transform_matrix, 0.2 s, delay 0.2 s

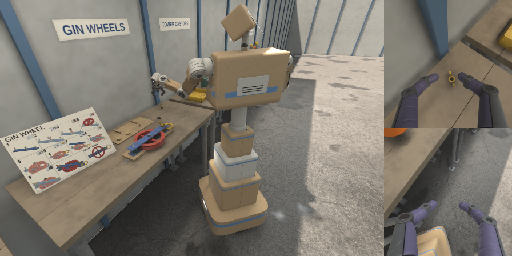R 458 -370 138, 51 -18 -84, -34 -94 0, 43, tips 0 -31 146, 0 29 146. L 569 491 124, 61 -4 -79, -6 -100 0, 38, tips 0 28 146, 0 -27 147. Base. Camera -998 564 678, 84 -19 -51, -25 -97 -4
right matrix: 0.790 -0.340 0.509 0.458 -0.286 -0.940 -0.184 -0.370 0.541 -0.001 -0.841 0.138; gripper: 0.043; thumb: 0.000 -0.031 0.146; index: 0.000 0.029 0.146
left matrix: 0.789 -0.060 0.611 0.569 -0.046 -0.998 -0.040 0.491 0.612 0.003 -0.791 0.124; gripper: 0.038; thumb: 0.000 0.028 0.146; index: 0.000 -0.027 0.147
base: 0.000 0.000 0.000

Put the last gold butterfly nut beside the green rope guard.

right matrix: 0.791 -0.340 0.509 0.458 -0.286 -0.940 -0.184 -0.370 0.541 -0.001 -0.841 0.138; gripper: 0.044; thumb: 0.000 -0.030 0.146; index: 0.000 0.029 0.147
left matrix: 0.790 -0.060 0.611 0.570 -0.045 -0.998 -0.040 0.490 0.612 0.004 -0.791 0.114
base: 0.000 0.000 -0.001
